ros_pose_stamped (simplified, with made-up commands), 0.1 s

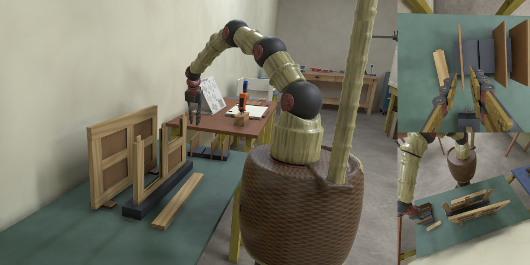R 387 -719 212, -6 -19 -98, -97 25 1, 24. Base. Camera 349 959 627, 1 -96 -28, -100 -2 4
pose: {position: {x: 0.3868, y: -0.7188, z: 0.2122}, orientation: {x: 0.608, y: -0.788, z: 0.057, w: 0.083}}
gripper: {position: 0.0242}
base: {forward: 0.0000, left: 0.0000, turn_left: 0.000}

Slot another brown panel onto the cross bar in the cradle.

pose: {position: {x: 0.3791, y: -0.7585, z: 0.1770}, orientation: {x: 0.614, y: -0.782, z: 0.065, w: 0.084}}
base: {forward: -0.0001, left: -0.0001, turn_left: 0.000}
